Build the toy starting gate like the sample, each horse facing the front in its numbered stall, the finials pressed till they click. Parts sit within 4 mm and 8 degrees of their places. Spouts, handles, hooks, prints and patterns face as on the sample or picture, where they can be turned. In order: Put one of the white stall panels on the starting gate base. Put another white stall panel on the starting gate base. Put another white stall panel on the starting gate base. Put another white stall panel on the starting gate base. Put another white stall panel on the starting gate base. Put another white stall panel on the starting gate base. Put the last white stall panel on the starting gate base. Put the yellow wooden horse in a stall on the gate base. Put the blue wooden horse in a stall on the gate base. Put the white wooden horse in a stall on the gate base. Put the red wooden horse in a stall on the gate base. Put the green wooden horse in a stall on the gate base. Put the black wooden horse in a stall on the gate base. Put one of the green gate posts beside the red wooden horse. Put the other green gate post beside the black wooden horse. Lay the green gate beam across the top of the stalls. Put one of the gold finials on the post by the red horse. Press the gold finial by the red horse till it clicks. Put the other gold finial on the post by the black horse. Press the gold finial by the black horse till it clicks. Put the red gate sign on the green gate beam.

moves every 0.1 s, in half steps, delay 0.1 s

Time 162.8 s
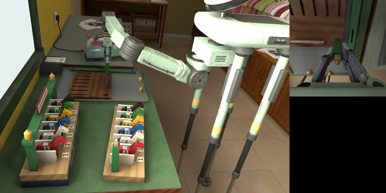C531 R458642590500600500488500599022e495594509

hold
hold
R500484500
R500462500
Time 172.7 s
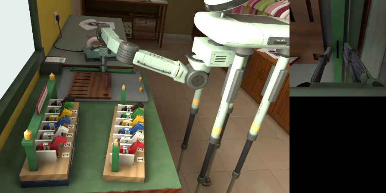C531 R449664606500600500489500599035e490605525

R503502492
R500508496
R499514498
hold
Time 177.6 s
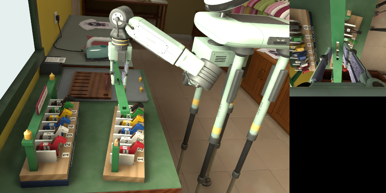C531 R485611459500600500599500517030e564588445

R521544413500526500500e544510490
R513550443498518501500e534510493
R507542472
R502524495
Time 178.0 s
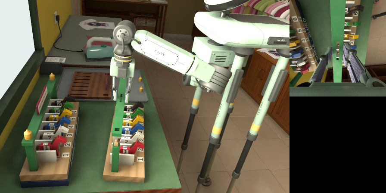C531 R489620444500600500600500501030e573591443

hold
R498500501500502500500
hold
hold
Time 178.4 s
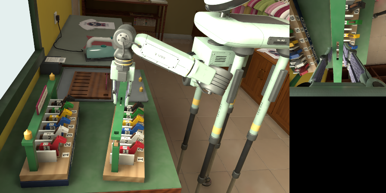C531 R489622443500600500600500500030e574592442

R501512502
R502524504500498500500
R503528501
R502522499
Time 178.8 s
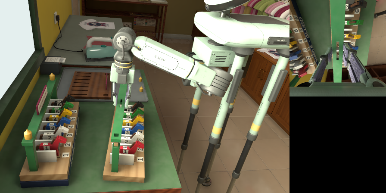C531 R489625444500600500600500501030e574593441

R500518500
R500520500
R500520500
R500522500
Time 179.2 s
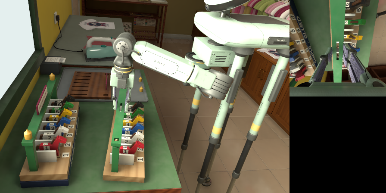C531 R490629444500600500600500501030e575596440

R500514500
hold
hold
R500502500500500500512
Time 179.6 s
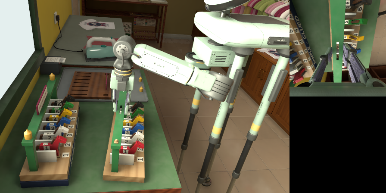C531 R490631444500600500600500501030e576597440

hold
hold
hold
hold
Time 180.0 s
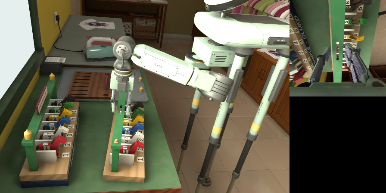C531 R490632444500600500600500501042e576597440

hold
R501482502
R503460505500502500500
R513438527500512500500
R523434553499524498493
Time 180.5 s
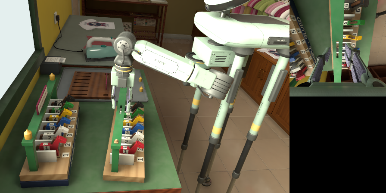C531 R490626445500600500600500500042e575595441

R533450575499534498500
R539474588500538500500
R541496593500540500500
R538506595502542499500
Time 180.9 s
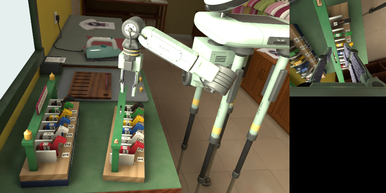C531 R497618460500600499597500476035e578591442

R536514596502542499500e503508496
R534520597502542499500e496508497
R531526596502542499500e488508497
R528528597502542499500
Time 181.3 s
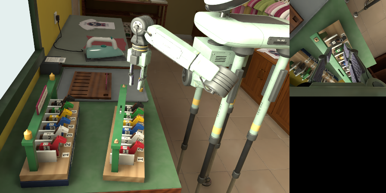C531 R504621480499600499586500449035e579593442

R524530599502540499500
R522532600502542499500
R520534599502542499500
R518536600502542499500e438498509
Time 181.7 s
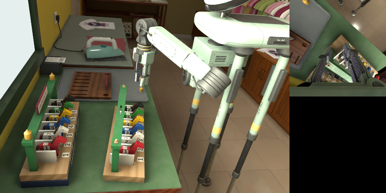C531 R509627500499600499567500426035e572594441

R514538601502542499500e430492515
R510540601502540499500
R508542602502540499500
R505544601502540499500
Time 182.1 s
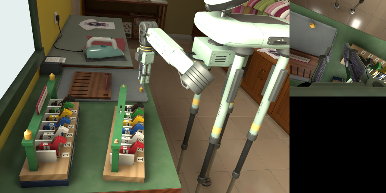C531 R511634520499600499543499410035e558593444

R504548604502542499500
R503552600502540499500e388510552
R503560596502538499500e381530558
R501566588502536499500e395532558
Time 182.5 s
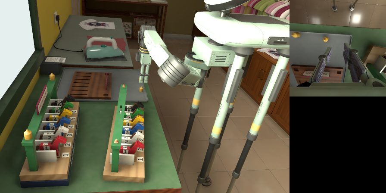C531 R512645541500600499516499401035e536592453

R500562562502526499500
R500550533503514501500
R499528512
hold
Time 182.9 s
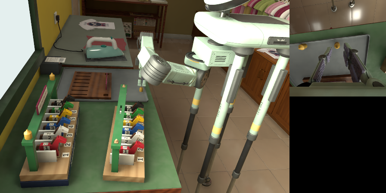C531 R512656552500600499500499400035e520597462

hold
hold
R503512501
R503524501
R501536502
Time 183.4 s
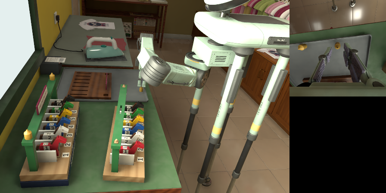C531 R512657552500600500501500400035e520598462

R500540500
R500534500
R500524500
R499512498
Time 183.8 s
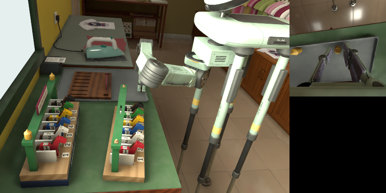C531 R512665552500600500500500400035e519600462

hold
hold
R500500500500500500475
hold
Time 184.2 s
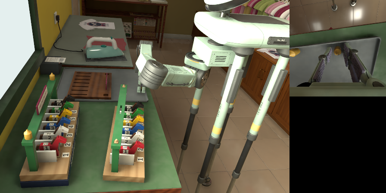C531 R512666552500600500500500400035e518601462

hold
hold
hold
hold
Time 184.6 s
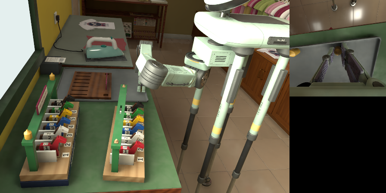C531 R512666552500600500500500400019e518601462

hold
hold
hold
hold
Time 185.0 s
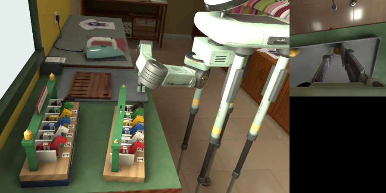C531 R512666552500600500500500400019e518601462

R499482498
R501460493500498500500
R502432475500492500500
R500416453500486500500
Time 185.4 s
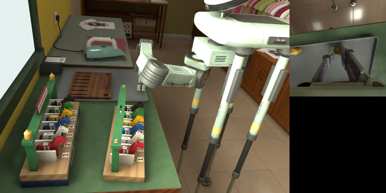C531 R512662551500600500501500400019e520600461

R497418428500480500500
R498426410499476498500
R499436399499472498500
R498444393497470499500
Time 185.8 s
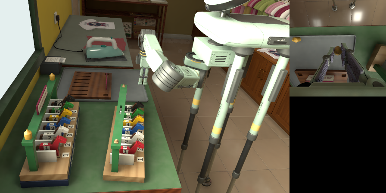C531 R512646539499600501514501401019e534598451

R498454391497470499500e617492457
R497458389497468499500e626480468
R496460383497466499500e623484476
R493466386500468500500e615480491
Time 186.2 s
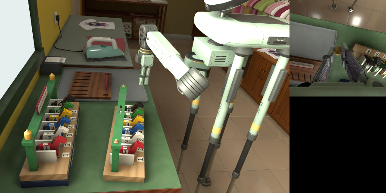C531 R512636516500600500535500406019e558598442

R490468383500466500500e604484496
R491470385498466501500e579496499
R489472382497466499500e571488505
R485474383497468499500e564472514
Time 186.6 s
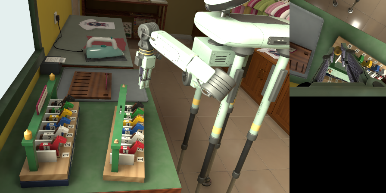C531 R511629493500600501556501417019e579596440

R484474386498468501500e548478513
R482474385498466501500e528488509
R480474381498466501500e513492505
R478474382497466499500e500490504
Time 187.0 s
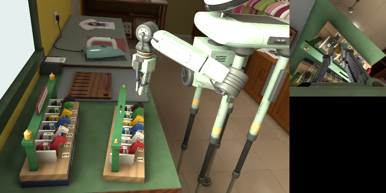C531 R508623470500600501573500432019e589592442

R475474386497466499500e488488503
R473476385498466501500e479488503
R471478386498466501500e471492500
R470480384498466501500e458502495
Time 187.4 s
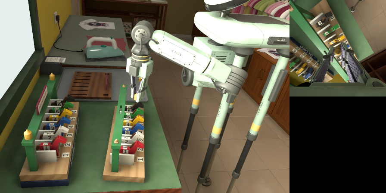C531 R504618446500600501587500451019e587590443

R467484387497466499500
R465488388496468500500
R463492387496466500500e436484510
R465498386496466502500e430486511
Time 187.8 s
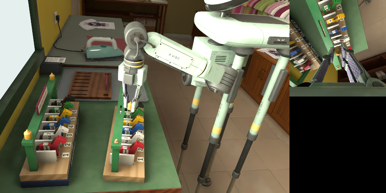C531 R498614423501600501596500473019e577590443

R464510389498468501500
R466526399496470502500
R474538430496478500500
R486540465496490500500
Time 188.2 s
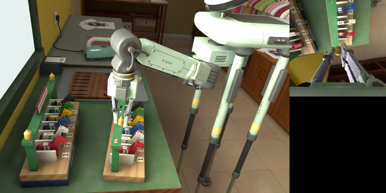C531 R492616401500600501600500495019e562590444

R492526488
hold
R497502499
hold
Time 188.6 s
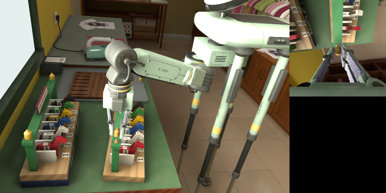C531 R490621396500600500600500500019e559592444

hold
R500508500
R500516500501498502500
R499520498
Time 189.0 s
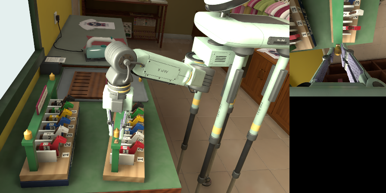C531 R490622396500600499600500500019e559592444

R499518498
R498516501
R500516500
R500516500
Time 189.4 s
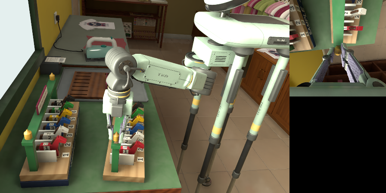C531 R489626396499600500600501501019e561594442

R500518500
R500512500
hold
hold
R499504498
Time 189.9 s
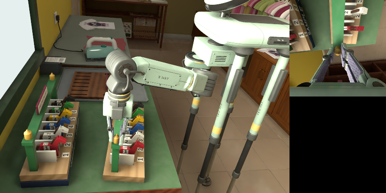C531 R490627396499600500600501501019e562595442

R500502500500500500514
hold
hold
hold
hold
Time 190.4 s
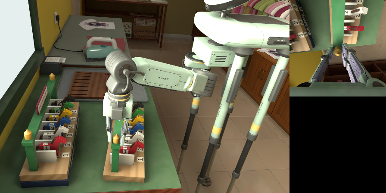C531 R490628396500600500600500501030e562595442

hold
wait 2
R500486500
R500474500
R501468502
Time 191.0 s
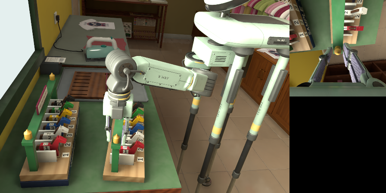C531 R490626396499600500600501501033e562595442

R501470502
R500482500499500498500
R498494501
hold
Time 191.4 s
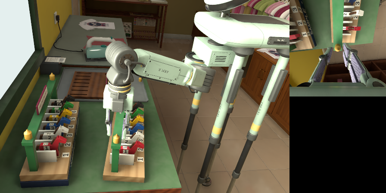C531 R490621396500600500600500501033e560592444

R500500500500500500480
hold
hold
hold
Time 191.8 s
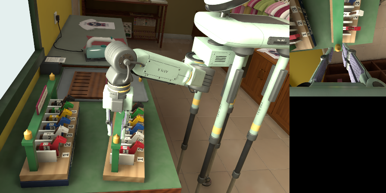C531 R490621396500600500600500501023e559592444

hold
hold
R500502500
R500512500
R499526498
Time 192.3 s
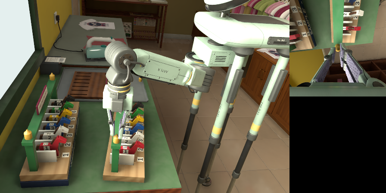C531 R490621396500600500600500501013e559592444

R498542496
R498552496
R497554495
R497554493
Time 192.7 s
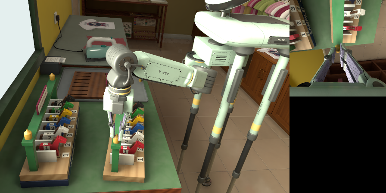C531 R490623396499600498600501501013e561594443

hold
hold
R498528496
R499504498505500496503
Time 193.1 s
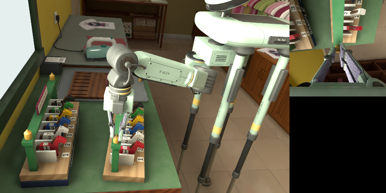C531 R490623396499600498600501501013e561594443

R499496498
R500492500
R501490502
hold
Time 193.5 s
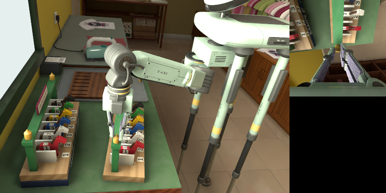C531 R490622396501600500600499501016e560593443

hold
hold
R502484504501502502505
R506470513
R518468547500508500500
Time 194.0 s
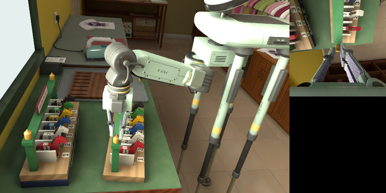C531 R490621396500600500600500500017e559592444

R528478580502514499507
R537492602504516498500
R540504609504518500500
R538514610504518500500
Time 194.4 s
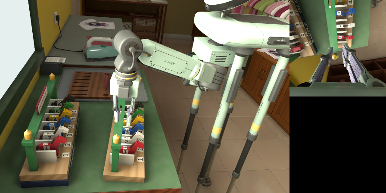C531 R495616410500600500600500492028e571589443

R539518612506518499500
R537522613506518499500
R535524612505518497500
R533526613505518497500e540508501
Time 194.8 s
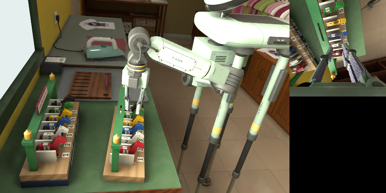C531 R502620432500600502598500480028e585591443

R530524612506518499500e532504503
R529526610506518499500e525506502
R527526609505518497500e513508499
R524528612505520497500e504506498
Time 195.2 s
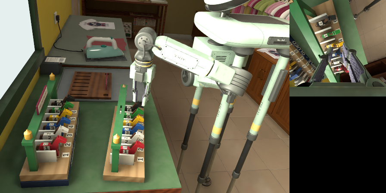C531 R508625455501600504595500468028e593592443

R521528616505520497500e495502498
R518528613505518497500e486500498
R517528616505518497500e475494498
R515528617505518497500
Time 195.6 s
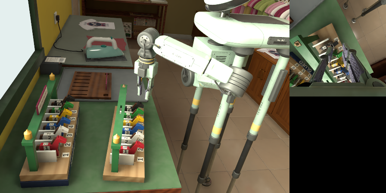C531 R513630477504600506590499456028e592592443

R512528616506518499500
R508528616506518499500
R504528617505520497500e412504495
R501528616504520498500e393510497
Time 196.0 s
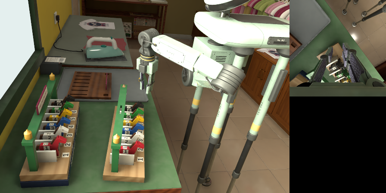C531 R515636501505600508583500445028e583590443

R500528615504518498500e376520503
R499528617504518498500e369512517
R495526617505518497500e357520529
R492526614505518497500e362514545
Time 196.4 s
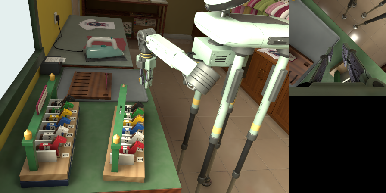C531 R515642524508599508575499434028e559592444

R491528617505518497500e355524559
R492528614504518498500e368514572
R491528617504518498500
R485526615504518498500e387508593
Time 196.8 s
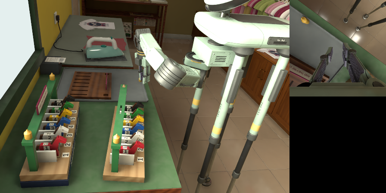C531 R513647547511599509566499425028e530595455

R485526615504518498500e390526600
R485526611504516498500e406524601
R486524603504516498500
R488518583503512501500
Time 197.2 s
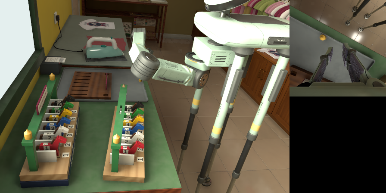C531 R511653570514599508556499417028e508598475

R492514554503508501500
R496506529
R498502510
R498500501
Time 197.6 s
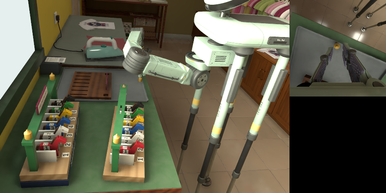C531 R509656583515598508551499414028e500599487

hold
R500502500
R501510502
R501518502500502500500
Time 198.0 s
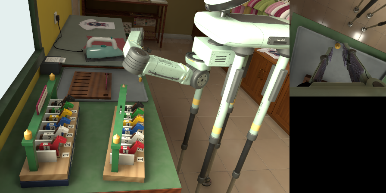C531 R509656583515598509551500414028e500599487

R504528503
R504532503
R505528502
R503520501
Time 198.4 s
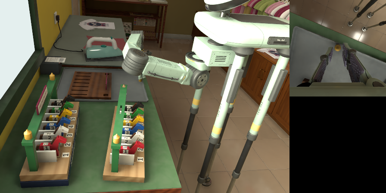C531 R509661583515598509550500413028e499601488

hold
hold
R500500500
R500500500500500500481
